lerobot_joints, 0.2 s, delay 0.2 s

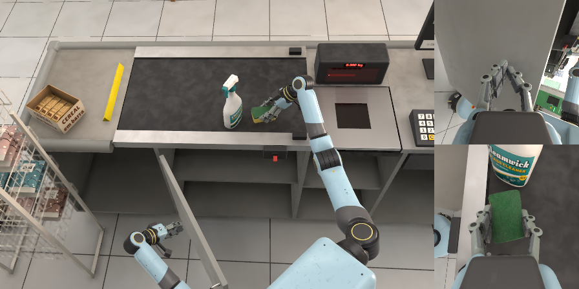R joints 85 32 46 51 -103 -59, 722 -435 893, 43 50 -76, 76 -65 0, 54. L joints 57 7 64 62 -104 6, 641 119 709, -2 -81 -58, -13 -57 81, 0. Torso joints 195. Camera -36 362 2305, 45 -32 -83, -66 -75 -7
{"right_j1.pos": 85.1, "right_j2.pos": 31.7, "right_j3.pos": 45.6, "right_j4.pos": 51.0, "right_j5.pos": -103.1, "right_j6.pos": -58.7, "right_grip.pos": 52, "left_j1.pos": 56.9, "left_j2.pos": 7.2, "left_j3.pos": 64.2, "left_j4.pos": 62.3, "left_j5.pos": -104.4, "left_j6.pos": 6.3, "left_grip.pos": 0, "t1.pos": 195.5}

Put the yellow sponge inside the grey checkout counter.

{"right_j1.pos": 69.2, "right_j2.pos": 30.2, "right_j3.pos": 77.7, "right_j4.pos": 56.6, "right_j5.pos": -105.3, "right_j6.pos": -35.6, "right_grip.pos": 51, "left_j1.pos": 56.9, "left_j2.pos": 7.2, "left_j3.pos": 64.2, "left_j4.pos": 62.3, "left_j5.pos": -104.4, "left_j6.pos": 6.3, "left_grip.pos": 0, "t1.pos": 195.4}
